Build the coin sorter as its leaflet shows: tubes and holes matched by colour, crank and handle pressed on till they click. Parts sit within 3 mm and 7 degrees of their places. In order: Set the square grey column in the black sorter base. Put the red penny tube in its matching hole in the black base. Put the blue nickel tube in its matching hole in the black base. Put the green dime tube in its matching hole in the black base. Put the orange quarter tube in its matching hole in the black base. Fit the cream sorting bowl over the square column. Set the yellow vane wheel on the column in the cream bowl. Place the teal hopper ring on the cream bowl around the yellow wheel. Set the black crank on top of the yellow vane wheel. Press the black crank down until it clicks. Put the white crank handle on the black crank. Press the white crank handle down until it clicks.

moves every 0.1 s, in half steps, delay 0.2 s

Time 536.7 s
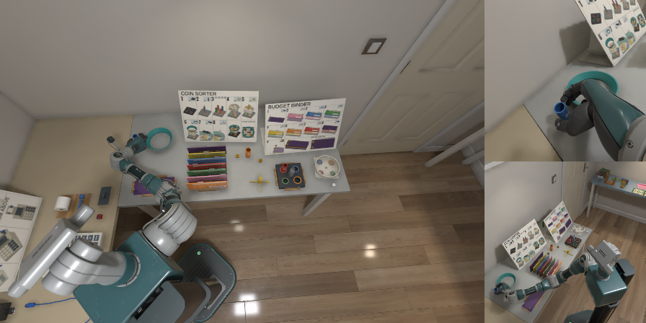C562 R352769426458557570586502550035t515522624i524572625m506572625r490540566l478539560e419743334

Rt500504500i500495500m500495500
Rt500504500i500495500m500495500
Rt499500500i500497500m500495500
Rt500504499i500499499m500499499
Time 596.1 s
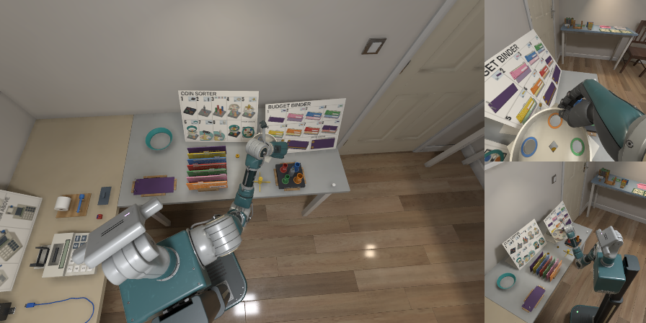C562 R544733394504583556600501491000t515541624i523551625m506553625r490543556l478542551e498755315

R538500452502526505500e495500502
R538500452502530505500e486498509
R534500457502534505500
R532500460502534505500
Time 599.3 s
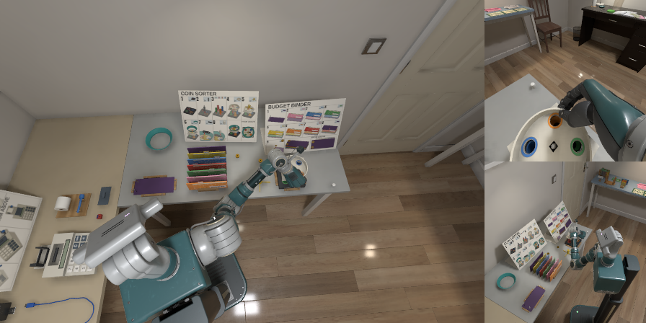C562 R576755361544583535548512413000t515541624i523551625m506553625r490543556l478542551e484753321

hold
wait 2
R501498498
R501500498
R499504497
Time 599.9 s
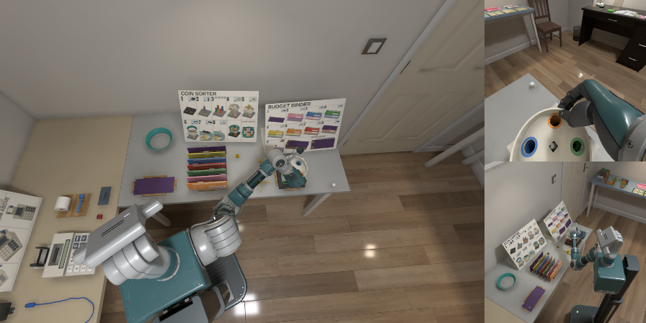C562 R575756361544583535548512413000t515541624i523551625m506553625r490543556l478542551e483753321

R497508496
R499510497
hold
R499500497
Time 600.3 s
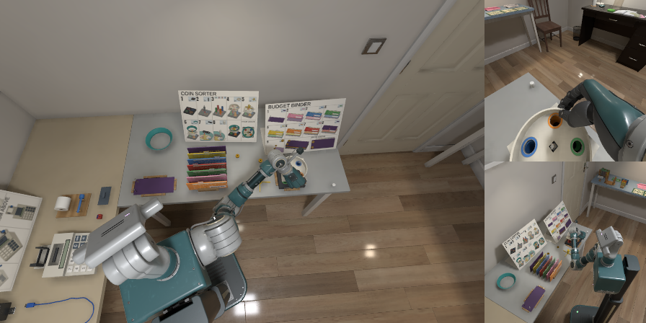C562 R575757361544583535548512413000t515541624i523551625m506553625r490543556l478542551e483753320

hold
hold
R499498497501498498500t504523490i498490495m499489494
R499496497t500501500i500499500m500499500
Rt500499500i500501500m500501500
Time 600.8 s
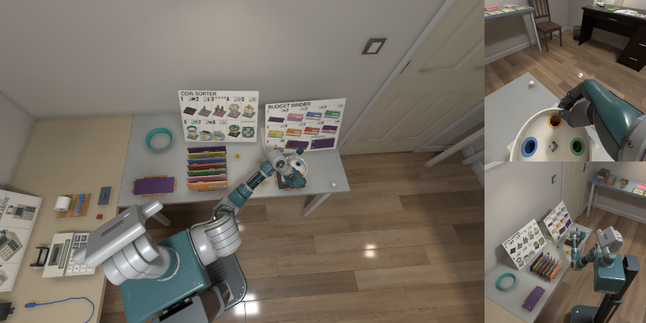C562 R576758361544583535548512413000t515541624i523551625m506553625r490543556l478542551e483753320

R499494497t500499500i500502500m500502500
Rt500499499m500502499
R499494497t500499500i500503500m500503500
R500480496t500492499i500510500m500508500r500498504l500499503
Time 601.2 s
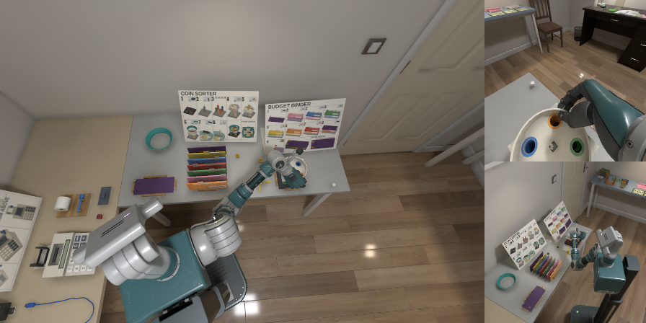C562 R576757361544582536548512413001t515538625i524553625m506555625r490543556l478542551e483753320

R497466494t500486500i500515500m500513501e512494508
R470460489501494498500t500483500i500518500m500516500r500498507l501498506e491502491
R438466486501486494500m500512500r500500504e462514469
R415480485502476488500r500500504l500500503e437524443
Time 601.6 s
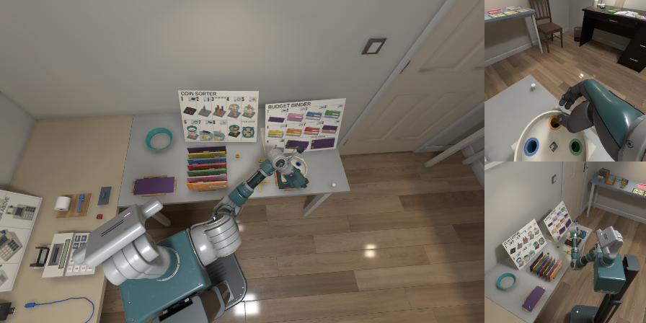C562 R575752360544582536549512414022t515528624i524565625m506565625r490541559l478540554e484753321

R408498486503472486500l500500502e446534409
R411508485506470485500r500500502e473538382
R420512485507468486500t501500500e497534370
R422516489506468488500r500499501l501500501e514524368
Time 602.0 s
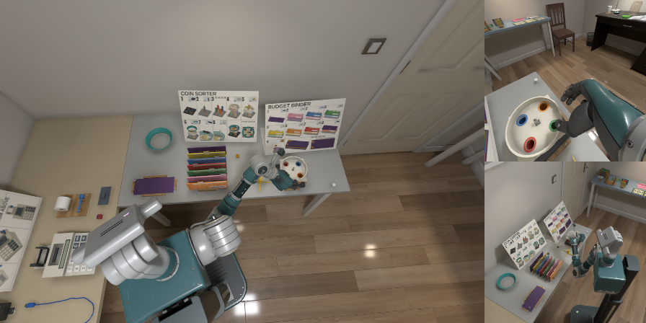C562 R557749358544578545564508424040t514519624i524574625m506574625r490541564l478539558e473757308

R422518494506468488500r500499501e526512372
R422522502509468487500e543504378
R421528509511468488500r500500501e564498389
R422542507510470489500e579490399
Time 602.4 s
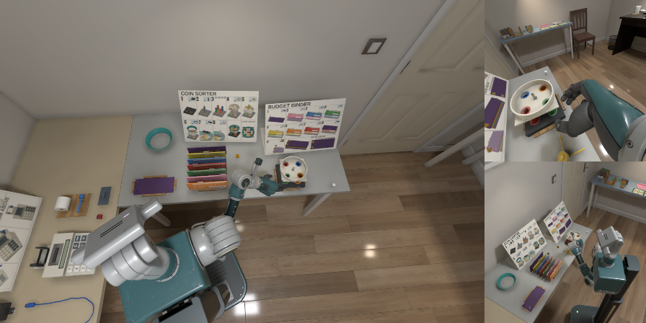C562 R540752357539571559581504441040t515519624i524574625m506574625r490540565l479539559e475763280

R429554502507472490500e585482414
R457554505505482494500e576484449
R483544511503490499500e559490486
R496526512e535496502
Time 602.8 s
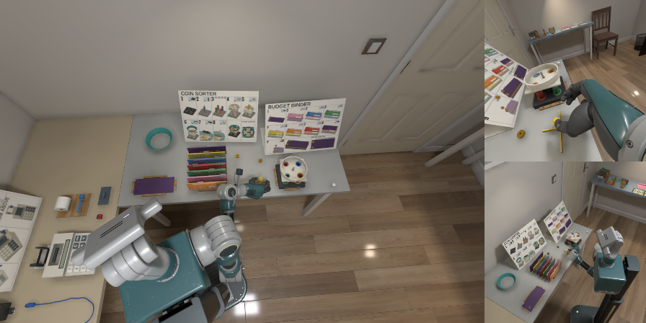C562 R524762358531564570591500459040t515519624i524574625m506574625r490540566l479539559e490761259

R500508504500498500500
hold
R498498499
R500500500t500502500i500498500m500498500
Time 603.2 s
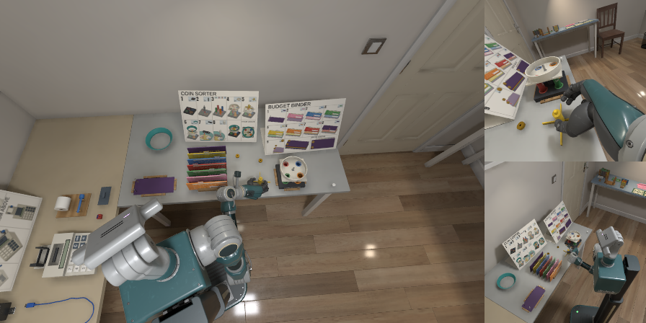C562 R523766360529563572592501461040t515519624i524574625m506574625r490540566l479539559e498759257

R502508505t500504500e511500506
R503516511t501518496i499492498m500492498r500500498l500500499e524498510
R506524514499500502500t500501500i500500501m500500501r500499500l500500501e537496515
R507528517t501512497i500494499m500494498r500500499l500500499e543496518
R505526516t499493502i501502501m500502501r500500501l500500501e536496517
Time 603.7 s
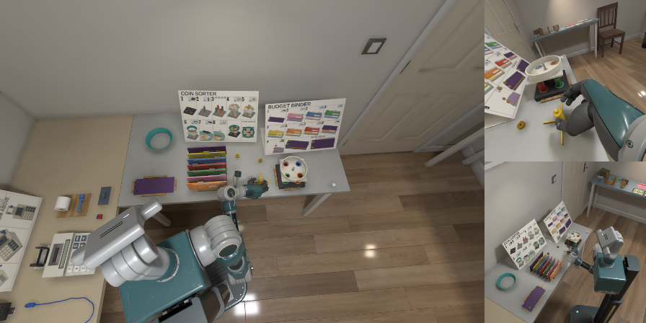C562 R524768361529563572592501462031t515525624i523571625m506571624r490540566l479539559e500759258

R505518512e528496512
R502510505e517498507
Ri500501500e506500501
hold
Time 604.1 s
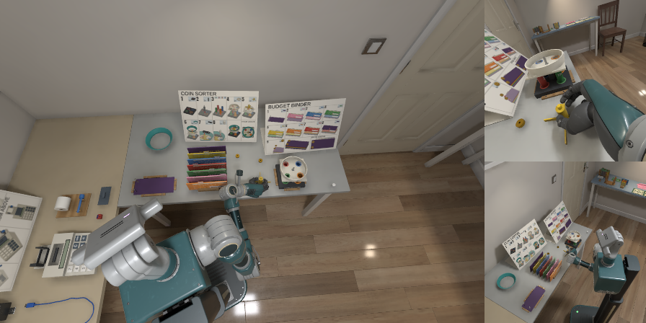C562 R525773365529564571592502462029t515526624i524570625m506570625r490540566l479539560e507758262

hold
Rt500506500i500495500m500495500
hold
Ri500495500m500495500
Rt500505500i500495500m500495500
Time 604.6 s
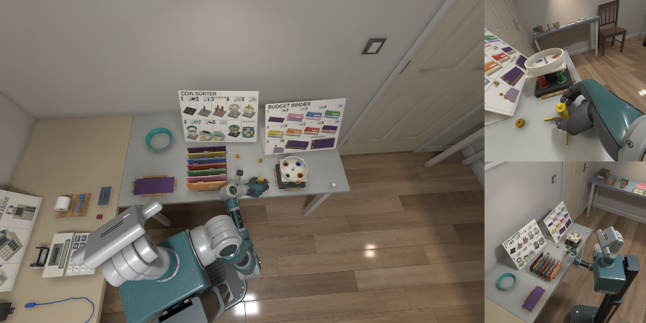C562 R525774365529564571592501462031t515524624i524570625m506570625r490540566l479539560e508758262

Rt500504500i500495500m500495500
Rt500504500i500495500m500495500
Rt500499500i499500500m500495500
Rt501505498i499498499m500499499
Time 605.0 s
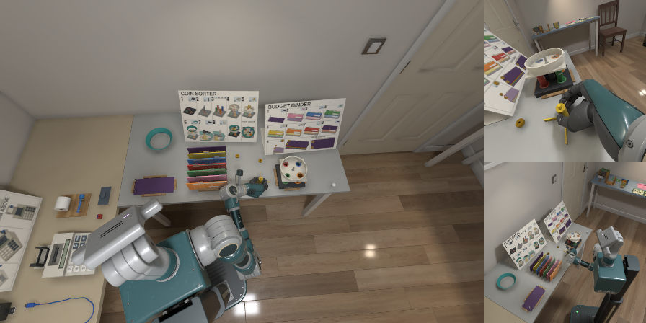C562 R525774365529564571592502462018t515530625i524564626m506563625r490540566l479539560e508758262

Rt501512496i499495498m500497498r500500498l500500498
Rt501514496i499494498r500500497l501500497
R500488500m500496498e512498504
R500468500t501511497r500500497l501501497e532494512
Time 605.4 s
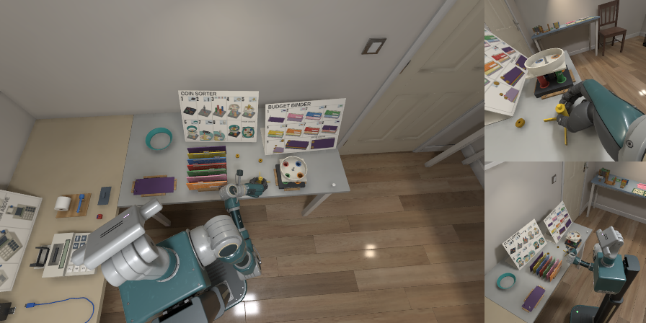C562 R525774365529564571592502462017t515531624i524563625m506562625r490540566l479539559e508758262

R500444500r500500497e539492520
R502422501500498500500r500500497l500500498e521498524
R510408507r500500497l500500498e503504533
R518402514500498500500e493508544
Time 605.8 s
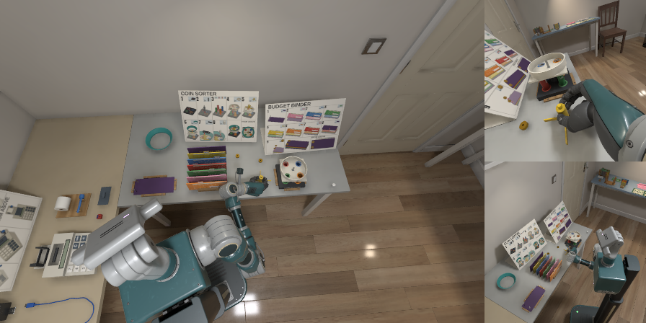C562 R525768365529564571592501462016t515532624i523563625m506562625r490540562l479540556e513757265

R528408524500496500500r500501497l500501498e483512554
R542416533t502513497i499493498m499495498l500501498e487510565
R559430530501496498500t502514496i499492498m499494498
R578444515501494498500t502516495m500493497r499501499l500501498
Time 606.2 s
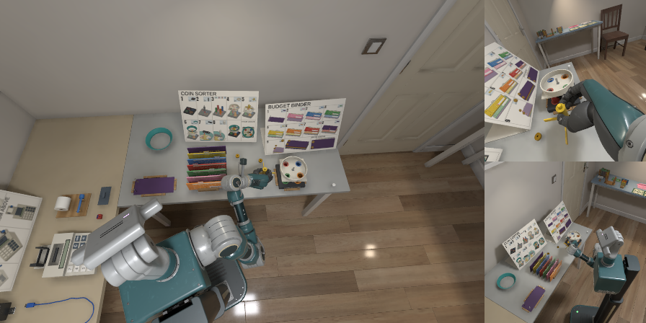C562 R529748368526564572593502464016t515531624i523563625m506562625r490540559l479540553e511759274

R592462500502494501500i499491497
R598482490502494501500r500501499e543482477
R597502492r500501499e541482469
R594516501501496498500e533484475
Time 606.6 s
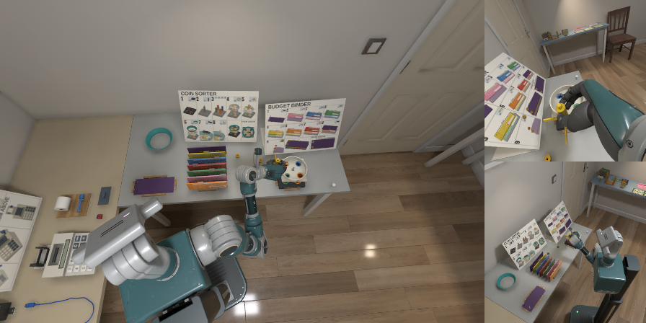C562 R545736373524564573595502468015t515532624i524563625m506561625r490541557l478542551e516757281

R572526508e518490482
R542534506e504496484
R517530502
R503516499
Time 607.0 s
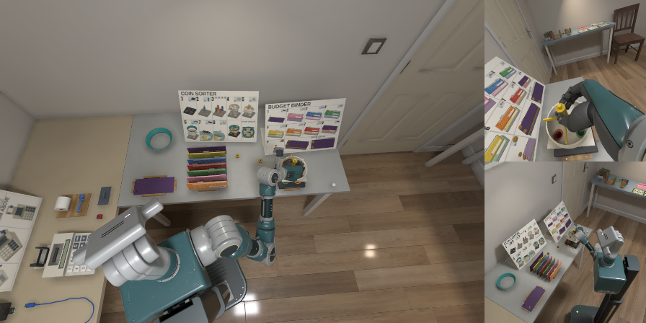C562 R564739373521564574596502471015t515532624i524563625m507561625r490542556l478542551e523754276

hold
hold
hold
R498504499497500501500
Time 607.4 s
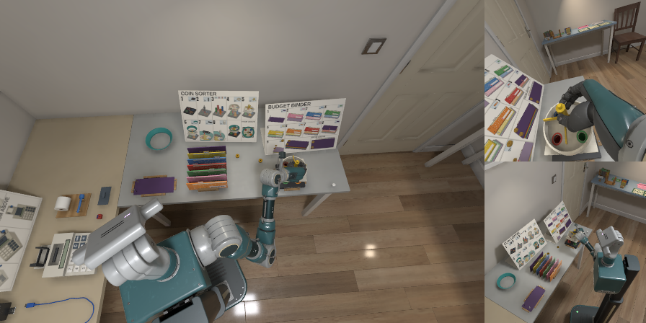C562 R567743374522564574596501471015t515532624i524563625m507561625r490542556l478542551e523754274

R496506498
R496508500496502503500
R496508500495502502500
R496508498
R498508499
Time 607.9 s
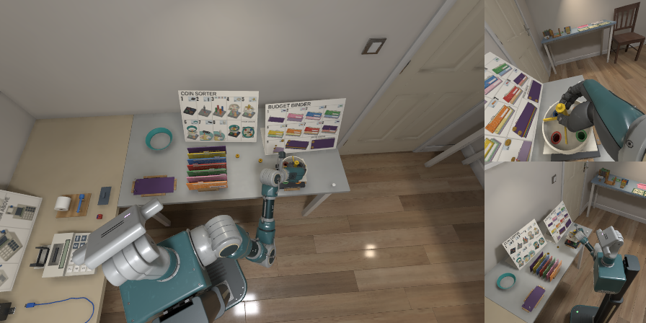C562 R566744374521565573595502470015t515532624i524563625m507561625r490542556l478542551e522754274

R498512499
R498516499
R496518498
R496520498
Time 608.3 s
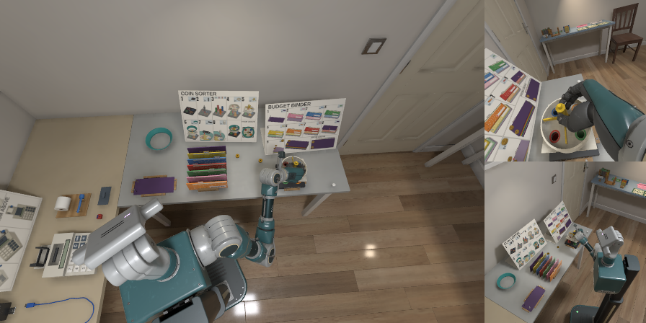C562 R566746374521567571595501470015t515532624i524563625m507561625r490542556l478542551e522755274

R499520497e500500491
R499518497
hold
R498502499
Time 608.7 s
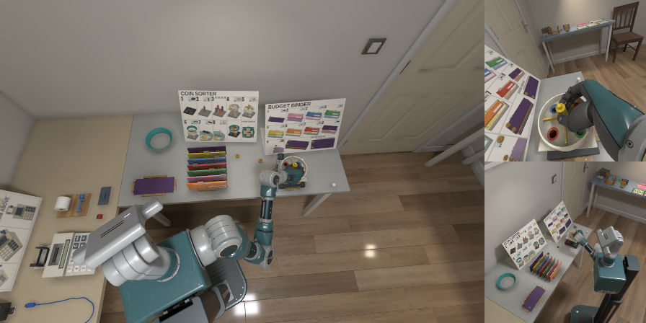C562 R566751374521567571595502470015t515532624i524563625m507561625r490542556l478542551e520755272

hold
hold
Rt501508498i499496499m499497499
R498498499t499500500i500500501m500500501
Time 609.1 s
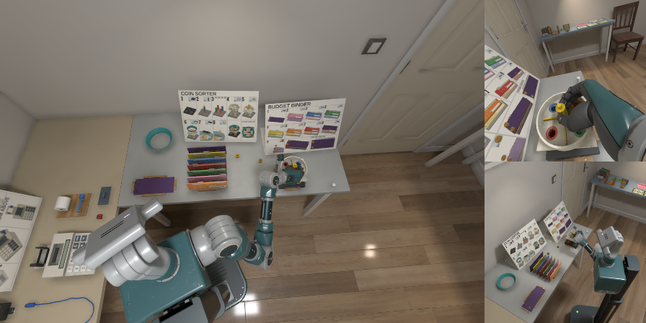C562 R566752374521566572595501470015t515532624i524563625m507561625r490542556l478542551e520755272

Rt500499500i500501500m500501500
R498494499t500498500i500501500m500502500
R497476494i500502499m500502499
R488458489t500498500i500503500m500503500
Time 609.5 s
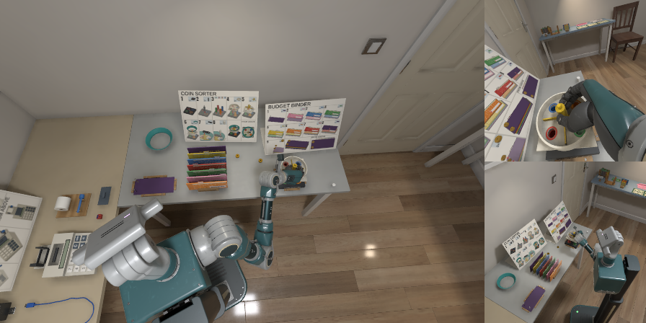C562 R566752374521567571595502470018t515530625i524564626m507563625r490542556l478542551e520755272

R454456492498494499500t500492500i500508500m500508500r500500503l500499503e507498508
R421464500495488497500i500506500r500499504e503500511
R401478508491484495500r500498507l501498506e497502514
R395488516489482494500m500502500l500499503e493504519
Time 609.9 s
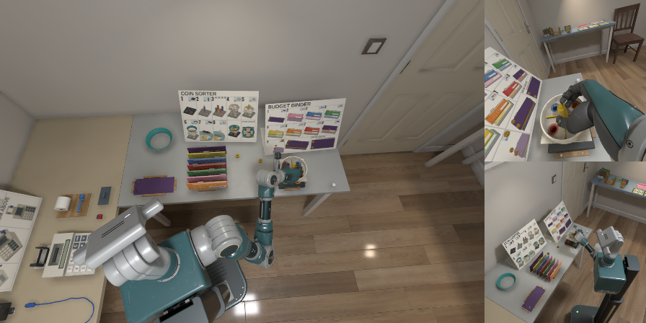C562 R560745372520567571596501473029t515525625i524570626m507569625r490542558l478541552e521755273

R392496521489478494500r500500504e493504523
R393500524488476492500r500500502l500500502e494504529
R394502526488474492500r500500502e494502533
R394502526488472492500r500500502e494502537
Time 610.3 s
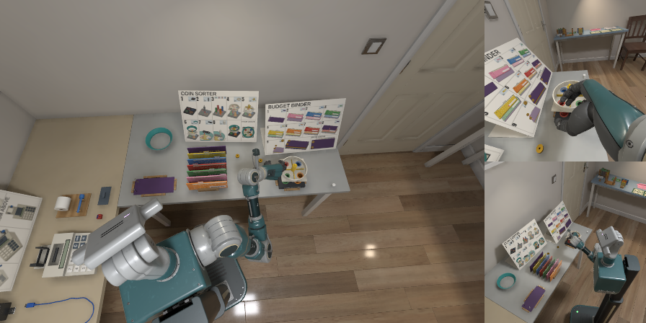C562 R537743375513572568599495487035t515522624i524572625m507572625r490540564l478540556e520756277

R394502522489472490500l501500502e491502538
R392502516488472489500e490502537
R392502512489470487500e488500537
R393504507489468487500l500499501e480504530
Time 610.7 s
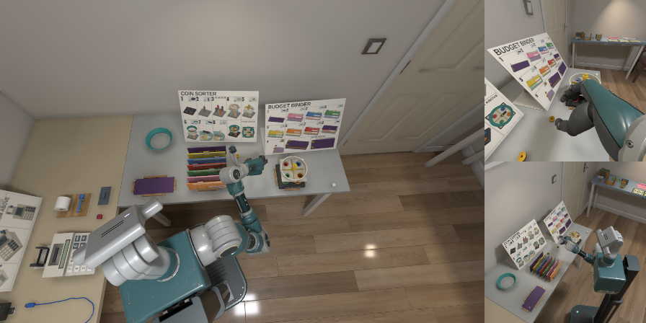C562 R514743380506577564599487507035t515521624i524572625m507572625r490540566l479540559e518757285

R394506504489468487500e456514520
R395504502489468486500e435520509
R397502503492466485500e435518507
R401502505492466485500e458510516
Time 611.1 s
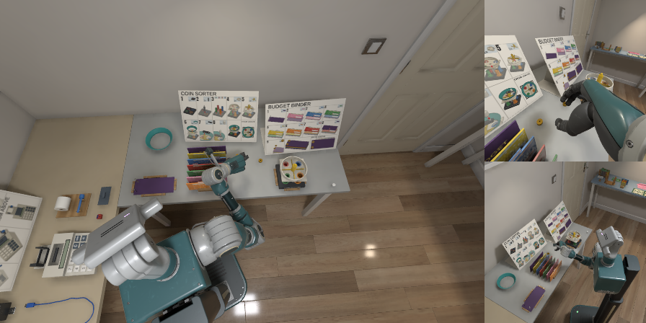C562 R492745382500582557593479531035t515521624i524572625m507572625r490540566l479539560e512758292

R403504508493468483500e473502526
R402504510495468484500e476498533
R401504509497468485500e474498534
R400504511497468485500e471496534
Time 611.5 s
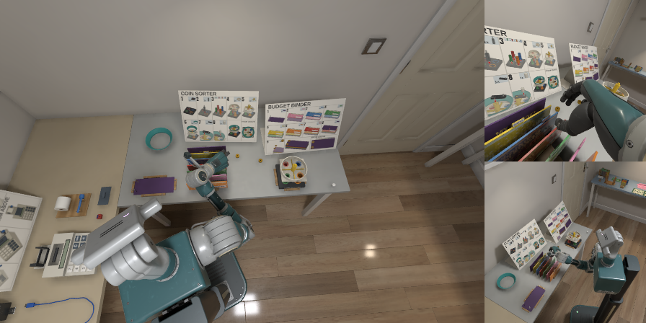C562 R470746383497585552579470553035t515521624i524572625m507572625r490540566l479539560e501760296

R400504511498468483500e468494535
R397504512498468483500e465492536
R395504511500468482500
R394502513500468482500e468486544
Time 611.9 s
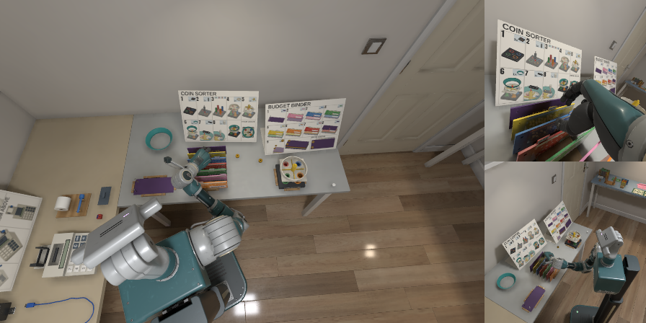C562 R448747386496587549560462570035t515521624i524572625m507572625r490540566l479539560e494759303

R392504512502468483500e466484548
R394504513502470483500e464482544
R392508512503470486500e468474553
R395510516503472486500e466472552
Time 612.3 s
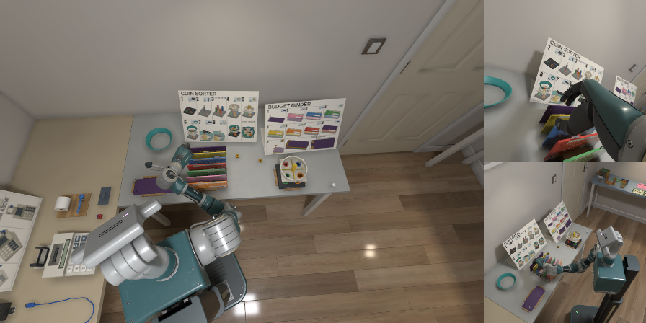C562 R425748389497587549537455582035t515521624i524572625m507572625r490540566l479539560e486757312

R399518522505472487500e458478537
R398524524504474488500e453480525
R404536529506476489500
R415546535506478489500
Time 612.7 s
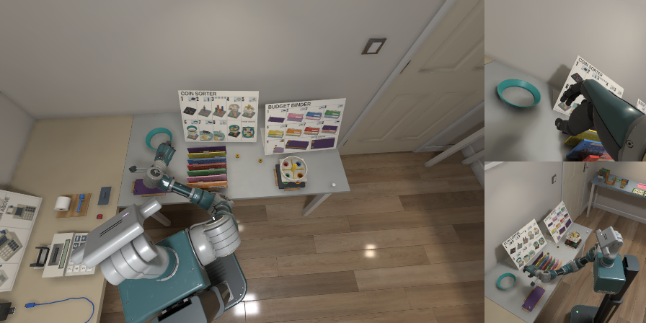C562 R403751393497586551514450585035t515521624i524572625m507572625r490540566l479539560e477752322

R431560541505480491500
R447568545503484495500
R470564541504490497500
R484548530
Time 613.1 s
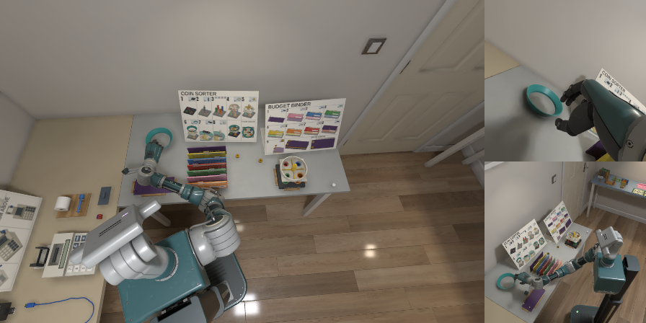C562 R386762402496584553497446584035t515521624i524572625m507572625r490540566l479539560e468747326

R496528516
hold
hold
hold
